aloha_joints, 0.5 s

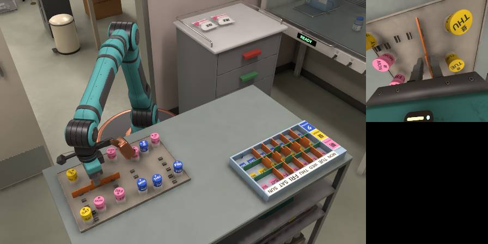R joints 45 12 88 0 80 -128, 566 -510 933, 0 0 -100, -99 13 0, 20. Base. Camera 1380 -734 1869, -60 46 -65, 62 79 -2
[0.790, 0.209, 1.539, 0.000, 1.395, -2.235, 0.18, 0.000, 0.000, 0.000]

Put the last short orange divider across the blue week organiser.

[0.789, 0.206, 1.542, -0.004, 1.389, -2.233, 0.00, 0.000, 0.000, 0.000]
